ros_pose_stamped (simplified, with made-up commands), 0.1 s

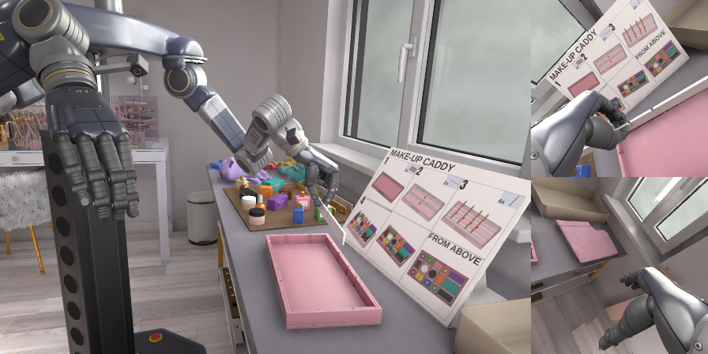R 402 -331 1013, 0 0 -100, 94 -34 0, 96, tips 15 -12 123, 21 106 124, 4 106 125, -13 107 122, -28 104 102. L 540 134 901, 3 3 -100, -82 -56 -4, 0, tips 15 -39 124, 23 -53 125, 7 -54 125, -10 -42 56, -22 -41 51. Base. Camera 762 -610 1143, -43 87 -24, 89 45 2
right_pose: {position: {x: 0.4015, y: -0.3310, z: 1.0127}, orientation: {x: -0.819, y: -0.573, z: 0.000, w: 0.001}}
right_gripper: {position: 0.0960}
right_thumb: {thumb_x: 0.0150, thumb_y: -0.0120, thumb_z: 0.1231}
right_index: {index_x: 0.0211, index_y: 0.1056, index_z: 0.1242}
right_middle: {middle_x: 0.0040, middle_y: 0.1063, middle_z: 0.1253}
right_ring: {ring_x: -0.0125, ring_y: 0.1067, ring_z: 0.1216}
right_little: {little_x: -0.0281, little_y: 0.1044, little_z: 0.1022}
left_pose: {position: {x: 0.5395, y: 0.1342, z: 0.9007}, orientation: {x: -0.884, y: 0.466, z: -0.007, w: 0.021}}
left_gripper: {position: 0.0000}
left_thumb: {thumb_x: 0.0151, thumb_y: -0.0390, thumb_z: 0.1238}
left_index: {index_x: 0.0233, index_y: -0.0531, index_z: 0.1255}
left_middle: {middle_x: 0.0068, middle_y: -0.0538, middle_z: 0.1248}
left_ring: {ring_x: -0.0103, ring_y: -0.0421, ring_z: 0.0560}
left_little: {little_x: -0.0219, little_y: -0.0414, little_z: 0.0509}
base: {forward: 0.0000, left: 0.0000, turn_left: 0.000}

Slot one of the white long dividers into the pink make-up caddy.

right_pose: {position: {x: 0.4014, y: -0.3314, z: 1.0124}, orientation: {x: -0.819, y: -0.574, z: 0.000, w: 0.001}}
left_pose: {position: {x: 0.5630, y: 0.0961, z: 0.8890}, orientation: {x: -0.880, y: 0.474, z: -0.012, w: 0.019}}
left_thumb: {thumb_x: 0.0161, thumb_y: -0.0496, thumb_z: 0.1199}
left_index: {index_x: 0.0227, index_y: -0.0474, index_z: 0.1225}
left_middle: {middle_x: 0.0058, middle_y: -0.0491, middle_z: 0.1218}
left_ring: {ring_x: -0.0105, ring_y: -0.0423, ring_z: 0.0557}
left_little: {little_x: -0.0215, little_y: -0.0414, little_z: 0.0508}
base: {forward: -0.0002, left: 0.0000, turn_left: 0.000}
